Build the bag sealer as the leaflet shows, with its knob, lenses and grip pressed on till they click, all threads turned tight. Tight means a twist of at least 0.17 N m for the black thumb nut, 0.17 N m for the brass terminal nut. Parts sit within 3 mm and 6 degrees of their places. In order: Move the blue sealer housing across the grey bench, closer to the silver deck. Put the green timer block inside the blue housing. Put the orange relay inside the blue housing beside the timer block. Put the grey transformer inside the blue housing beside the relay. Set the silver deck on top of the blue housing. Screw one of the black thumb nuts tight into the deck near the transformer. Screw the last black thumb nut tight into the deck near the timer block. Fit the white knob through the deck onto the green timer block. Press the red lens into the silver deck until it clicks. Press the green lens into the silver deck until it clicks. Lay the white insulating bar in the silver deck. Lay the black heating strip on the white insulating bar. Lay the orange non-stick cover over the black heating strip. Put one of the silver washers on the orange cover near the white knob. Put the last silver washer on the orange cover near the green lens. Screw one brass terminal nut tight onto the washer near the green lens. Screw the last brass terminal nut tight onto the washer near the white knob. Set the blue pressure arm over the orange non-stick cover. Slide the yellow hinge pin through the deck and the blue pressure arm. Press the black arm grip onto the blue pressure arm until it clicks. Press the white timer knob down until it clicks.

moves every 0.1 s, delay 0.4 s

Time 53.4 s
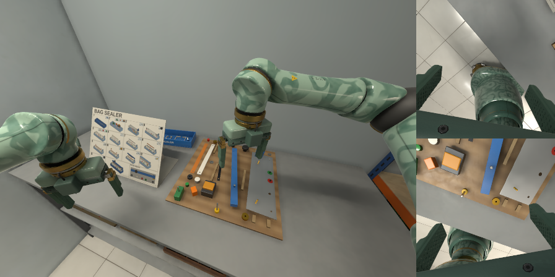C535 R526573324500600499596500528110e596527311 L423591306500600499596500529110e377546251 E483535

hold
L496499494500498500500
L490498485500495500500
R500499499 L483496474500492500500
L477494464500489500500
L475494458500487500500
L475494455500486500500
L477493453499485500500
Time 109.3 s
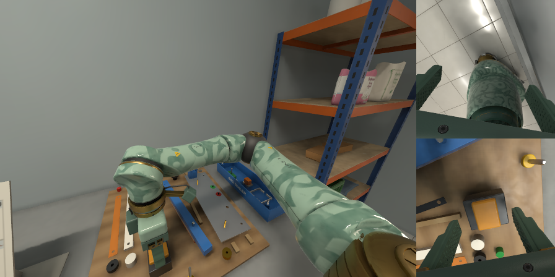C520 R471591306500600500544500410068e533540342 L408593195506600495526504596110e406541125 E454520

R501507499
R500515499500501500500
R500519499
R500518500
R500514500
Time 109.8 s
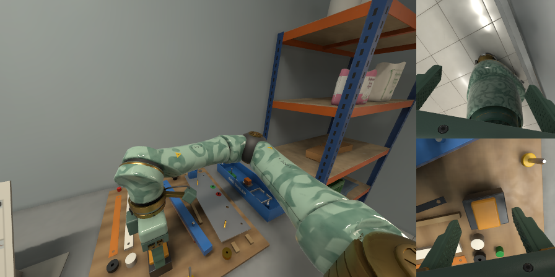C520 R471591306500600500544500410068e533541342 L408593195506600495526504597110e406541125 E454520

R500510500
R501506499
hold
hold
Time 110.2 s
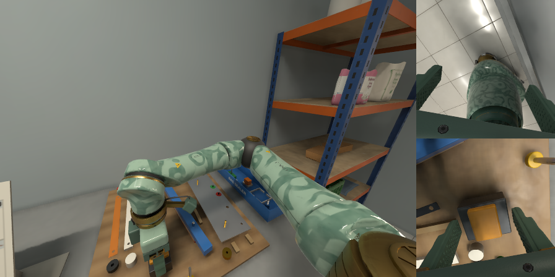C520 R471599306500600500543500410068e533545343 L408593195506600495526504596110e406541125 E454520

R500499500500500500460
R500499500500500500460
R500499500500500500490
R500499500500500500490
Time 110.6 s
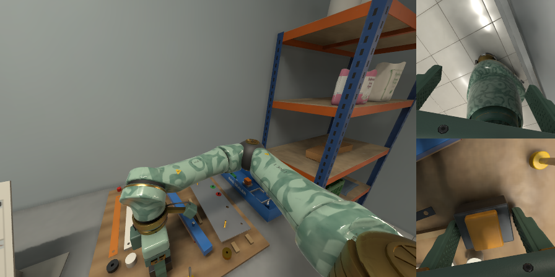C520 R471601306500600500543500410068e533546343 L408593195506600495526504597110e406541125 E454520

R500498500500500500490
R500493500
R500487500
R501477499
R501468499
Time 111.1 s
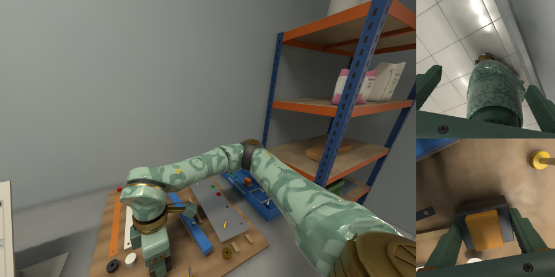C520 R471601306500600500543500410060e533546343 L408593195506600495526504596110e406541125 E454520

R501464499
R500466499
R500474499
R501481499
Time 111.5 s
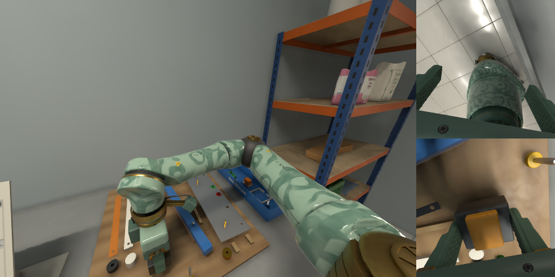C520 R471593306500600500543500410060e533542342 L408593195506600495526504596110e406541125 E454520

R501489500
hold
hold
hold
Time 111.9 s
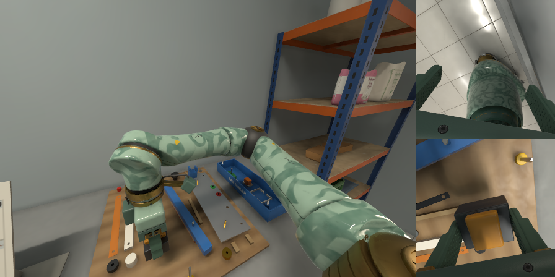C520 R471582306500600500543500410060e533535341 L408593195506600495526504596110e406541125 E454520

hold
hold
R501498499
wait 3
R510498505
R520498513
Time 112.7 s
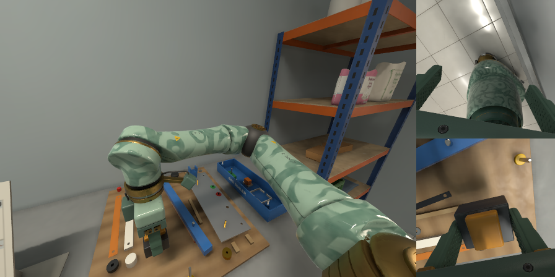C520 R471581306500600500543500410060e533535341 L408593195506600495526504596110e406541125 E454520

R532498521
R539498526
R544498529
R545497530
R546498530
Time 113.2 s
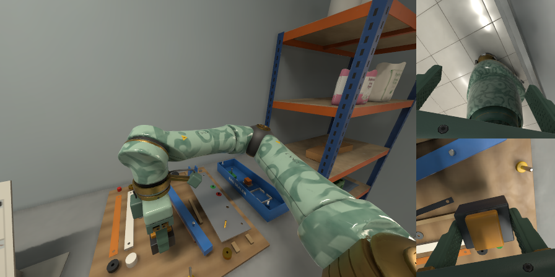C520 R477582309500600500543500410060e543535343 L408593195506600495526503597110e406541125 E454520

R545498530
R546498530
R545497530
R546498530
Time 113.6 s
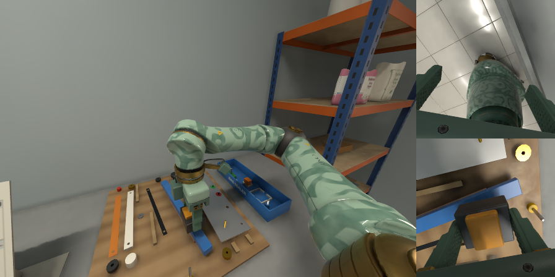C520 R496582322500600500543500410060e568537340 L408593195506600495526503597110e406541125 E454520

R546498530
R545498530501501499500
R545498530
R545497530
